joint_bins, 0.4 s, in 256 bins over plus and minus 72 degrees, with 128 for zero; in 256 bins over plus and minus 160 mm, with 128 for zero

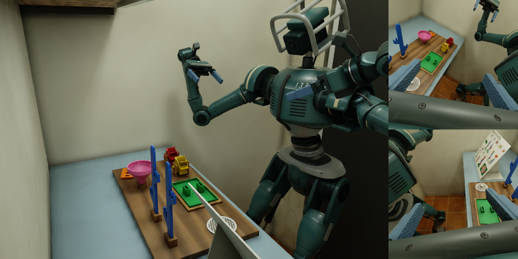R joints 48 32 18 115 -59 115 -21, 332 -228 396, 0 91 -41, 99 5 13, 110. L joints 56 73 -11 105 -42 88 -26, 365 267 441, 16 -88 -45, -97 -23 10, 110. Torso joints 426. Base. Camera 982 764 588, -48 -82 -32, -86 51 0

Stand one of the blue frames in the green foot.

128 128 129 128 128 128 128 255 128 128 128 129 128 128 129 255 128 152 165 134
